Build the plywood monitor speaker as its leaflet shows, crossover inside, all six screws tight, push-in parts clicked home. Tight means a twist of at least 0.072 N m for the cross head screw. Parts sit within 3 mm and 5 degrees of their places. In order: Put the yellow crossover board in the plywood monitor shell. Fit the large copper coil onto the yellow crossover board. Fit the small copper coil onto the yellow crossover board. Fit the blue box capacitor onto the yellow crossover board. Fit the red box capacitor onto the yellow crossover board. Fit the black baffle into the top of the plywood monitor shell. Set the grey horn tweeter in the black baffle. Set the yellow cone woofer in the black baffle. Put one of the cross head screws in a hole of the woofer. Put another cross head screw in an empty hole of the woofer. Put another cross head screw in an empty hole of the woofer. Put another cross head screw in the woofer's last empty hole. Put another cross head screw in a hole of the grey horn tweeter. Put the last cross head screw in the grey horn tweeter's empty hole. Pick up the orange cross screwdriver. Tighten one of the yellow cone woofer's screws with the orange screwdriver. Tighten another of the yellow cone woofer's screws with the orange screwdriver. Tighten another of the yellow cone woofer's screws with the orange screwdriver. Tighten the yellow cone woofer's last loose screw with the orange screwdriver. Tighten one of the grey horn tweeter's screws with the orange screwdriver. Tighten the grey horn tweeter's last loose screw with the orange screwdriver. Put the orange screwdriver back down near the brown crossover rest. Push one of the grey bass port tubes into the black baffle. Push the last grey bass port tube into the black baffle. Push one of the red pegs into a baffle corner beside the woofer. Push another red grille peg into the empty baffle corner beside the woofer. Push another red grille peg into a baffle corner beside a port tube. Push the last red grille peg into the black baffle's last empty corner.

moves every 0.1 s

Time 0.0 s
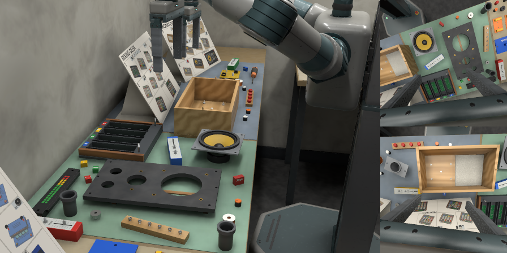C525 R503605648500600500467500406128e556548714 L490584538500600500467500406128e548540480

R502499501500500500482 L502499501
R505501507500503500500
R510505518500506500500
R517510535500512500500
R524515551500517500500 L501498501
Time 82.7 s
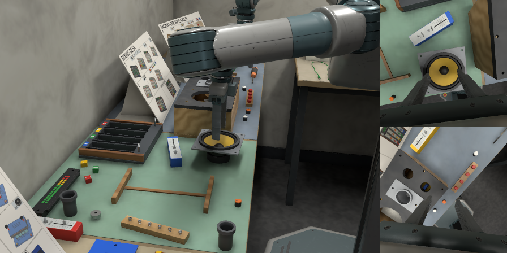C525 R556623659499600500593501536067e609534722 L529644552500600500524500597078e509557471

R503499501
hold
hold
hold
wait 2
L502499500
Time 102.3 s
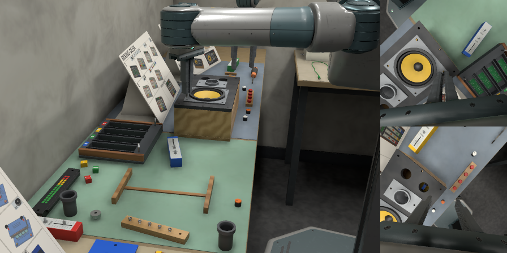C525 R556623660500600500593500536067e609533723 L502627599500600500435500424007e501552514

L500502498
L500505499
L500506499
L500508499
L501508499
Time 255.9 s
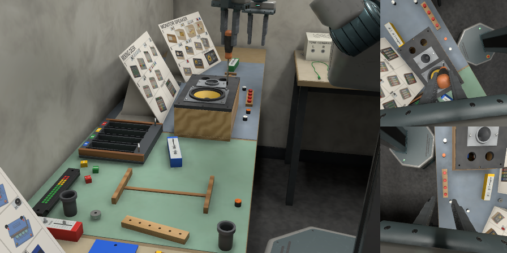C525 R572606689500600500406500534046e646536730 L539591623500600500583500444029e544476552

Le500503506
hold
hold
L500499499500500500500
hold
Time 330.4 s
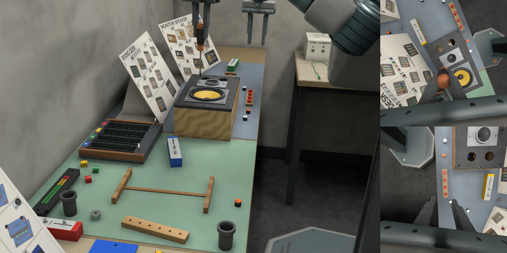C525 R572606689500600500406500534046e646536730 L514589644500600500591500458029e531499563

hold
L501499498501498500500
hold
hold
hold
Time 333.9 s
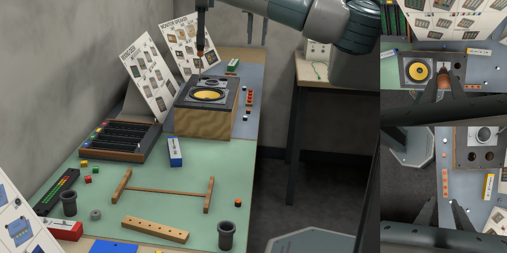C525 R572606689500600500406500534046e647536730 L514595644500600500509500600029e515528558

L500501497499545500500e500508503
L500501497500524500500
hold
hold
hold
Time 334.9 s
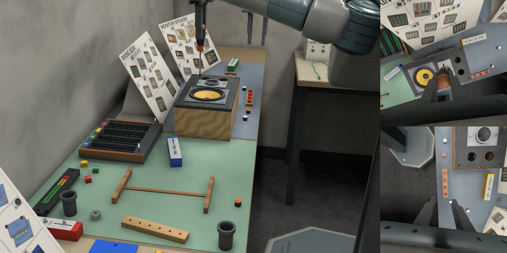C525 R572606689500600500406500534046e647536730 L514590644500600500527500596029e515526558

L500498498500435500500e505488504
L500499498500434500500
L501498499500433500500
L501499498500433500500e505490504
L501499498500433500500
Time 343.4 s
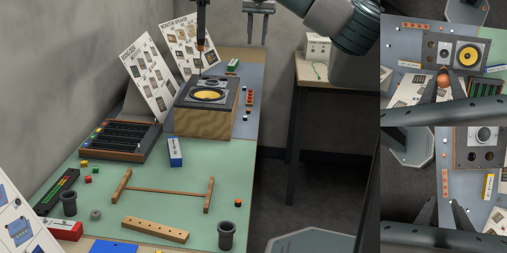C525 R572606689500600500406500534046e647536730 L514590644500600499519499402029e525506561

L500498498501433501500
L500498498500433500500e514486508
L501499498500437500500
L501498499500455500500
hold
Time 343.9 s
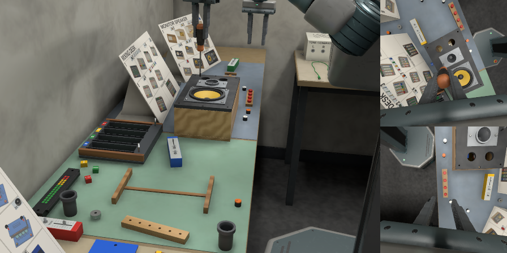C525 R572606689500600500406500534046e646536730 L514590644500600500588499452029e531499563

hold
hold
hold
L501508499
L501516499500499500500
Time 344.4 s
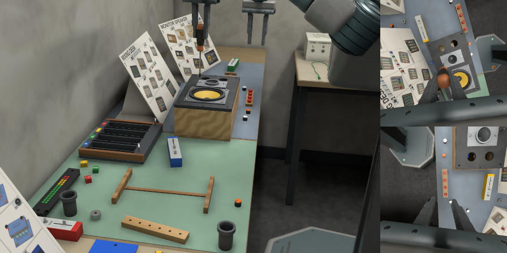C525 R572606689500600500406500534046e646536730 L514591644500600500593500463029e531499563

L501519499
L500514498
hold
L500502497500504500500
L500502497500523500500e496508501
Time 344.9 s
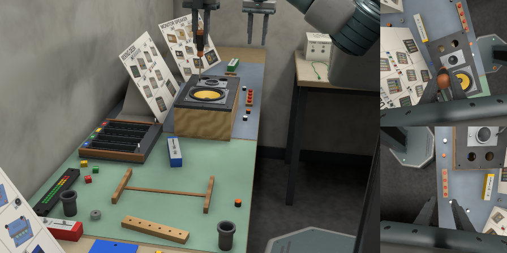C525 R573606689500600500406500534046e646536730 L514595644500600500592500461029e529501564

L500502497500544500500
L500502498500560500500
L500502498499566500500e486522497
L500502497499567500500
L500502497500567500500e488520498
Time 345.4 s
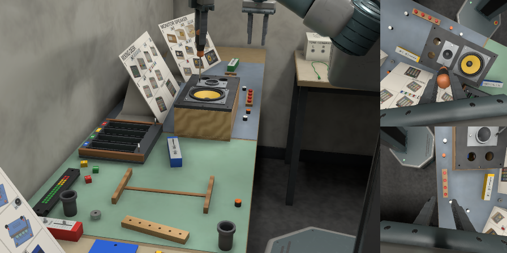C525 R572606689500600500406500534046e646536730 L514595644500600500529500404029e525507562

L500502497500568500500
L500502497499568500500e490520499
L500502498499568500500
L500502498499568500500e492520501
L500501497499568500500
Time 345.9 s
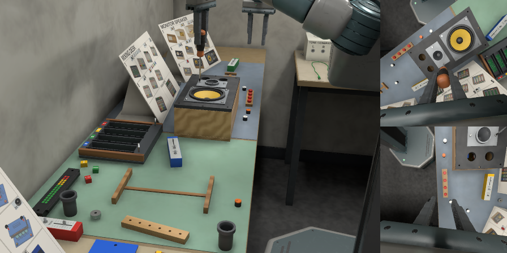C525 R572606689500600500406500534046e646536730 L514595644500600500434500425029e520514560

L500501497500567500500e493517501
L500501497500567500500
L500501497499568500500e496515502
L500501497499568501500
L500501497499568501500
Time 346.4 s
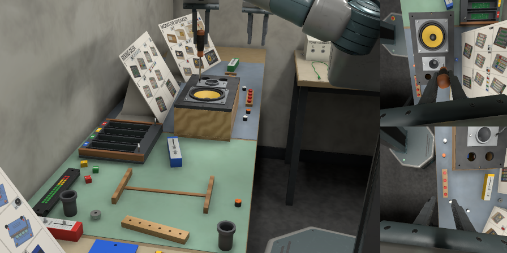C525 R572606689500600500406500534046e646536730 L514595644500600501400500505029e517520559

L500501497499568501500e496517503
L499501497499568500500e497515502
L499501497499568500500
L500501497499567500500e499511503
L500501497499567501500
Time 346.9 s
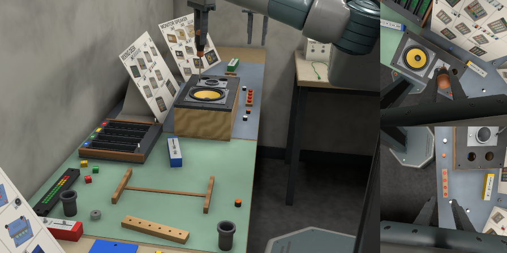C525 R572606689500600500406500534046e646536730 L514595644500600501460500592029e516526558

L500501497500567501500
L500501497500568501500e498512503
L499501497499564500500
L499501497499546500500
hold
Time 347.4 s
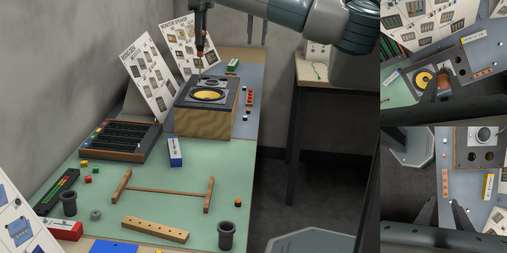C525 R572606689500600500406500534046e646536730 L514595644500600501544499590029e515529558

hold
hold
hold
L500490498
L500480498499497501500
L500478498499478501500e507483504
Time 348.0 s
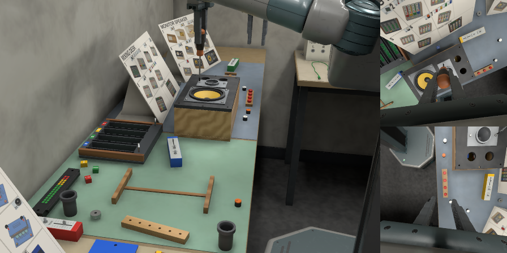C525 R572606689500600500406500534046e646536730 L513593644500600500546500589029e515529559

L501486498500457500500e505485502
L501495498500441500500e504490502
L501498498500435500500e504492503
L500499498500433500500
L501498499500433500500e505490502
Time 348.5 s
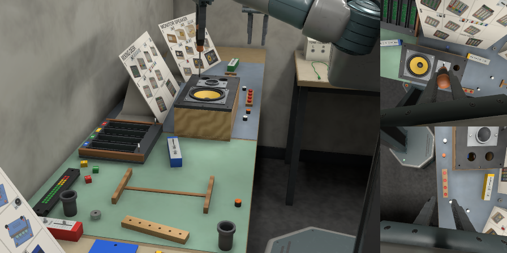C525 R572606689500600500406500534046e646536730 L514590644500600500479500598029e516523559

L501498498500433500500
L501499498500433500500
L501499498500433500500e505490503
L501499499500433500500
L501498499500433500500e507487504
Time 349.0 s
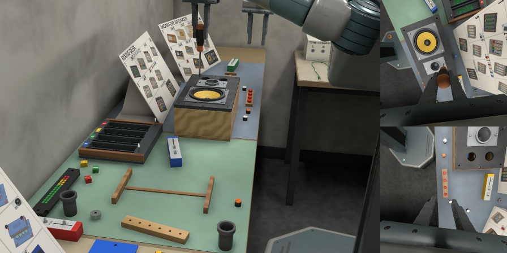C525 R572606689500600500406500534046e647536730 L514590644500600500403500524029e518518559

L501498499500433500500
L501498498500433500500e508487503
L501499498500433500500
L501498498500433500500e509486504
L501499498500433500500
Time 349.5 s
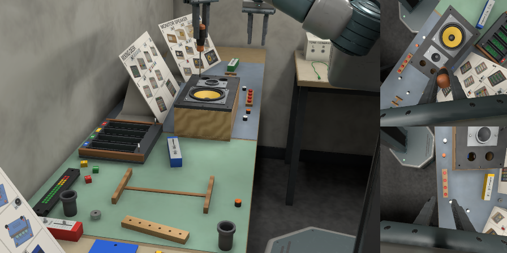C525 R572606689500600500406500534046e647536730 L514590644500600500421500439029e521512559

L500498499500433501500
L500499498500433500500e511486506
L501498499501433500500
L501499498501433500500
L501498498500433500500e513486508
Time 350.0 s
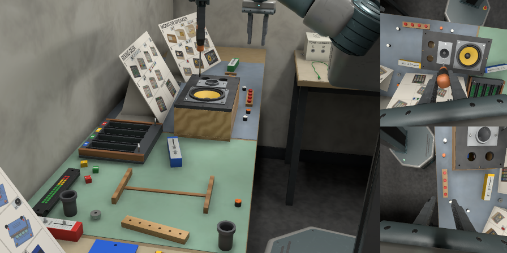C525 R572606689500600500406500534046e646536730 L514590644500600500519500402029e526505561

L501498498500433500500
L501498499500433500500
L501499499500437500500e516487510
L501499499500455500500
L500498498
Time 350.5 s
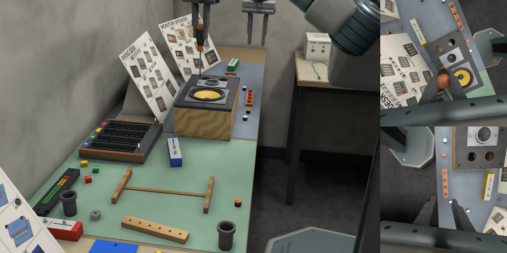C525 R572606689500600500406500534046e646536730 L514590644501600500590499457029e532498564

hold
hold
hold
L501507499e494511502
L501515500e489519502
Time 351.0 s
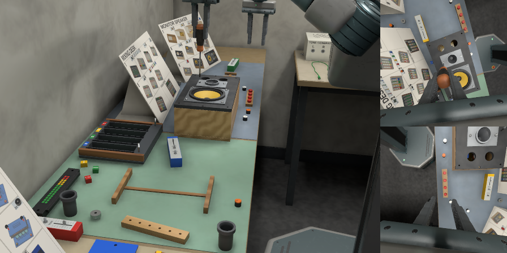C525 R572606689500600500406500534046e646536730 L514590644500600500593500463029e532498564

L501517500500499500500e489520503
L500513500
L500506498
L500503497500504501500
L500501497500523501500
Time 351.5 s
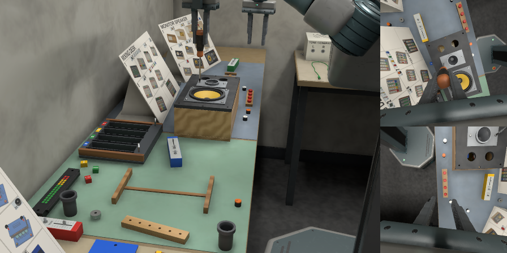C525 R572606689500600500406500534046e646536730 L514595644501600500593499463029e529502564

L500501497500544501500e490514498
L499501498500560500500
L499501498500566500500e487520497
L500501498500567500500
L500501497500567501500e489519499
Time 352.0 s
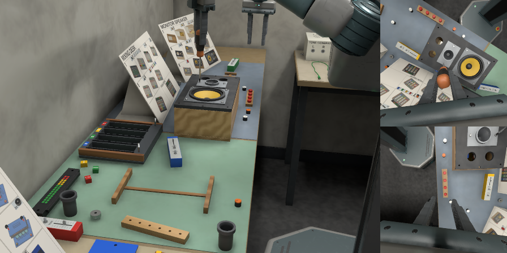C525 R572606689500600500406500534046e646536730 L514595644500600500538500408029e524508561

L500501497500568501500
L500501498500568500500e491519500
L499501498499568500500
L499501498499567501500
L500501498500568501500e493518502
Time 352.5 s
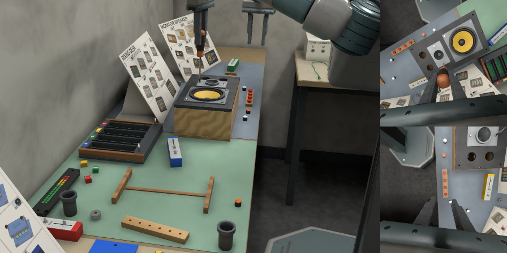C525 R572606689500600500406500534046e646536730 L514595645501600500442501418029e520516559

L500501497500568501500
L500501497500568501500e495514502
L499501497500568501500
L499501498499568501500e497515503
L499501498499568501500
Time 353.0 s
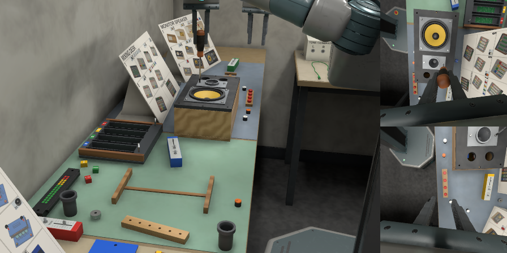C525 R572606689500600500406500534046e646536730 L514595644501600501400501495029e517521558

L500501498499567501500e499512504
L500501497500567501500
L500501497500568501500
L499501497500568501500e498512503
L499501498499568501500
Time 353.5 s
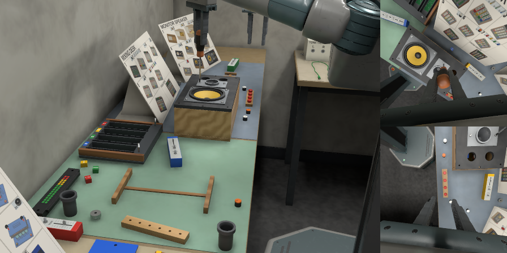C525 R572606689500600500406500534046e646536730 L514595644501600501451500587029e515527558

L499501498499568501500
L500501498500568501500e499511504
L499501497500564501500
L499501497500545501500
L499501498500524501500
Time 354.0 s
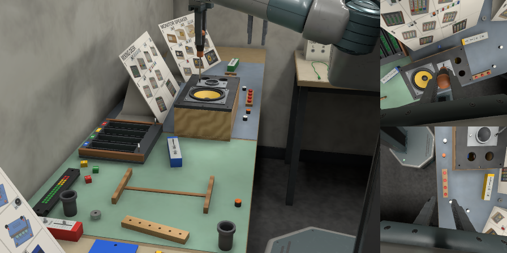C525 R572606689500600500406500534046e646536730 L514595644501600501541499591029e514530558

hold
L500501498
hold
L500499498
L499489498
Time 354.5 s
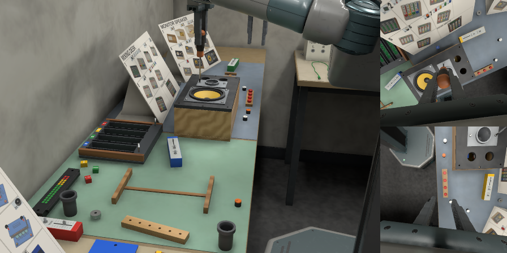C525 R572606689500600500406500534046e646536730 L514595644501600501547499588029e514531558

L499479498499496501500e506487505
L500478498499478501500e507483505
L502486498500457500500e505486503
L502495498500441500500e504491503
L500498498501435500500e503492502
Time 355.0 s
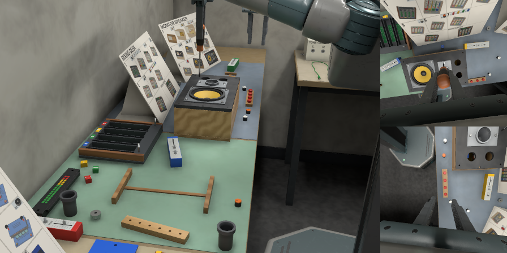C525 R573606689500600500406500534046e647536730 L514590644500600500508500600029e516525559

L500499499500433500500
L500499499500433500500e504492501
L502498499500433500500
L501498498500433500500e505489502
L502499498500433500500
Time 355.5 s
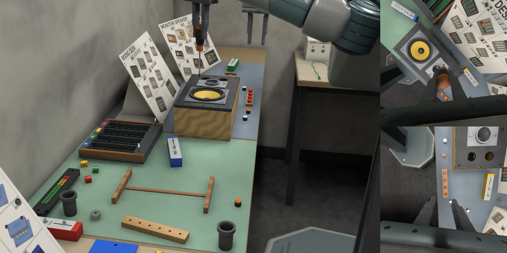C525 R572606689500600500406500534046e647536730 L513590644500600500427500568029e517521559

L500499498500433500500
L501499499500433500500e506489504
L501499499500433500500
L501498498500433500500e508486504
L501499498500433500500
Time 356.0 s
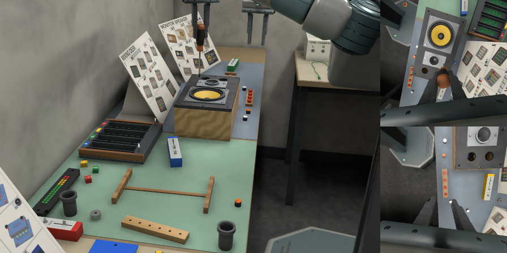C525 R572606689500600500406500534046e647536730 L514590644500600500406500465029e519515559

L500498498500433500500
L501498499500433500500e509487505
L501498498500433500500
L501498498500433500500e511484505
L501499498500433500500
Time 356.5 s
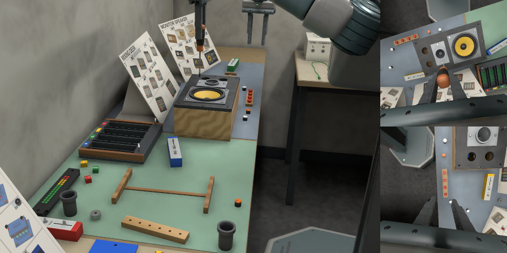C525 R572606689500600500406500534046e646536730 L514590644501600500479500402029e523509560

L500499499500433501500
L500499499500433501500e513486507
L500498498500433501500
L501498498501433500500e515484507
L501498498501437500500
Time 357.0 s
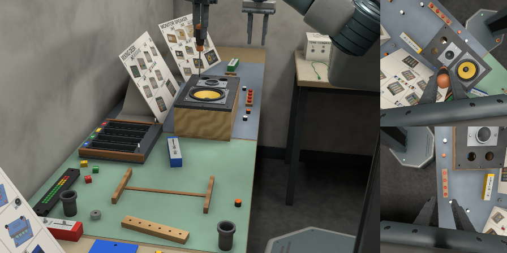C525 R572606689500600500406500534046e646536730 L513590644500600500572500430029e528502562

L501498498501455500500
hold
L501499499500492500500
hold
hold
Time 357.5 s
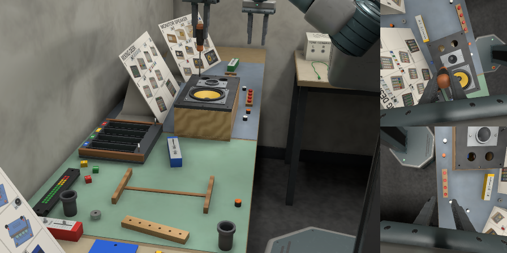C525 R572606689500600500406500534046e646536730 L513590644500600500593500464029e531499563

L501508499
L502516499
L502518498
L501514498
hold
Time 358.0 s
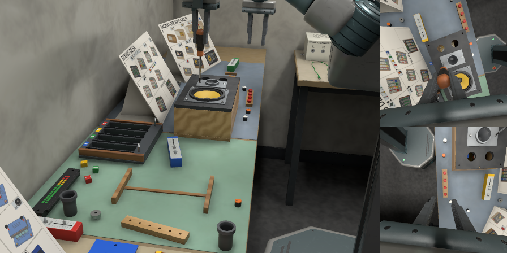C525 R572606689500600500406500534046e646536730 L514595644500600500593500464029e530501564

L500503497500504501500
L500502497500522501500e495508502
L500502497500544500500
L499502498499560500500e488518498
L499502498499566500500
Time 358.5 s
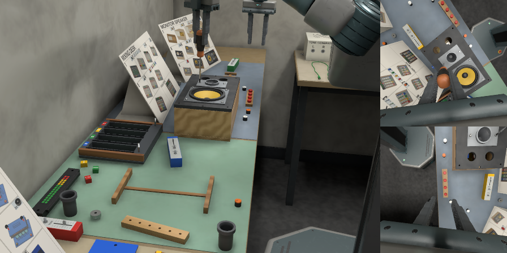C525 R573606689500600500406500534046e646536730 L514595644500600501578500437029e527504562

L500502497499568500500
L500502497500568500500e488520498
L500502497500568500500
L500502497499568500500
L500502498499568501500e491520501
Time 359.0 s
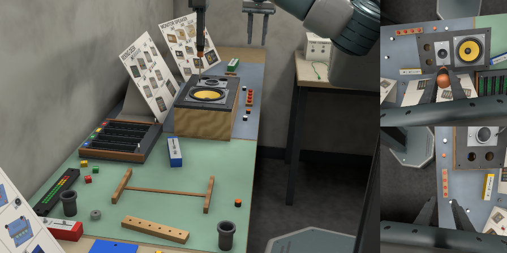C525 R572606689500600500406500534046e646536730 L514595644500600501488501401029e522511560

L500502497499568500500
L499502497499568500500e493518501
L499502497499564500500
L500502497499546500500
L500502497499525501500
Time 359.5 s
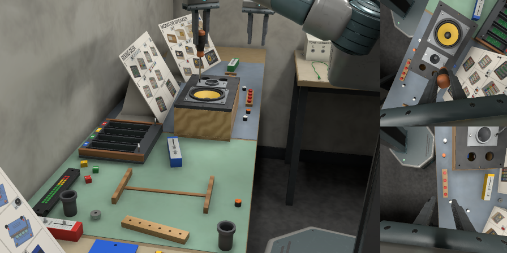C525 R572606689500600500406500534046e646536730 L514595644501600501411501454029e518518559

hold
hold
hold
L500501497499499500500
R500501499 L500498497499495500500
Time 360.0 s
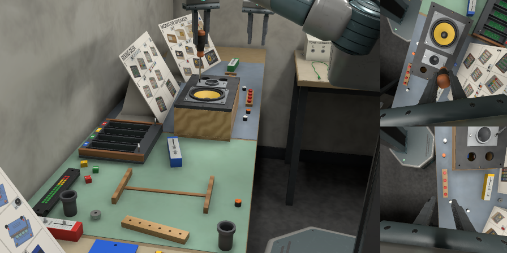C525 R572606689500600500406500534046e646536730 L514595644501600501407501464029e518518559

R501509499 L501490497499492501500
R501519499 L504481497499487501500
R502531499 L510477496499474501500e511479505
R502537499 L517480497500459500500e512477503
R502536499 L520487496500447500500e512477502
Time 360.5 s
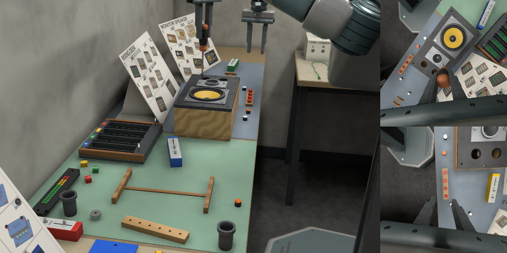C525 R573617689500600500406500534046e646539731 L517589644499600500426499433029e521512559

R501529499 L521492496500440500500e513478503
R500517499 L522496495500437499500e513478503
L523498495501436499500e514478503
L523499494501436500500e516477503
L523499495500437500500e519476505
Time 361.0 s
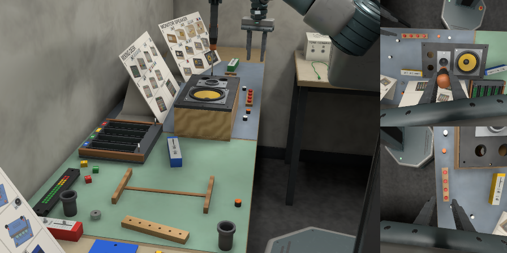C525 R573623689500600500406500534046e645542731 L526588642500600500510500401029e527501559

L523500495500437500500e522476507
L523502496500437500500e523477508
L521504495500440500500e524478508
L520505496500445500500e523481509
R500499498 L515507496501457500500e518486509
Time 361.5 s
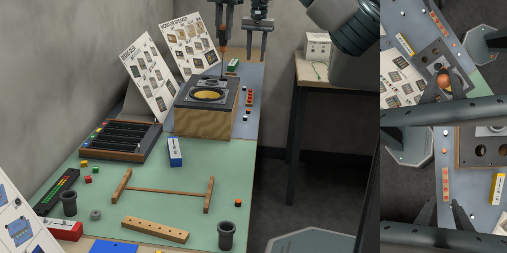C525 R573623689500600500406500534046e645542731 L536590642500600500584500445029e537490562

L511509497501469500500e513493508
L506507497500483500500
L503503498500492500500
hold
hold
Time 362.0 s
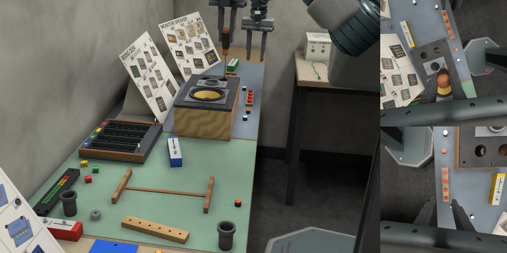C525 R573623689500600500406500534046e645542731 L537592641500600500593500464029e541488564

hold
L501501497
L501504495
L501507495
L501507497
L500505498
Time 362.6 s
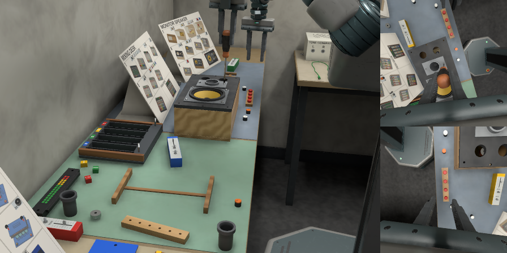C525 R573623689500600500406500534046e645542731 L538594640500600500593500464029e540488564

L500502497500504500500
L500502497500523500500
L500502498500544500500e481518496
R500499499 L500502498499559500500
L500502498499565499500e475526495
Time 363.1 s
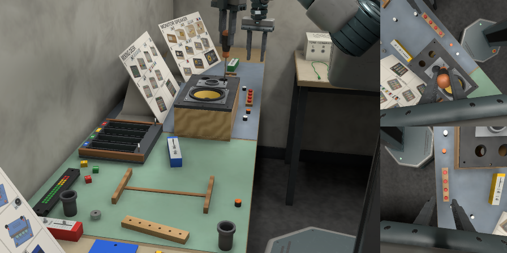C525 R573623689500600500406500534046e645542731 L538594640499600500564500423029e535492562

L500502498500567499500
L500501498500568499500e478527496
L500501498500568500500
L501501498500568500500
L500501498500567500500e482527498
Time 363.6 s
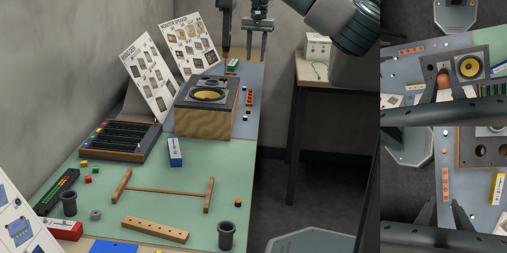C525 R573623689500600500406500534046e645542731 L538595640499600500470500405029e526502559

L500501498499567500500
L500501498499567500500e487524500
L500501498499568500500
L500501497499568500500e489523500
L500501497499568500500
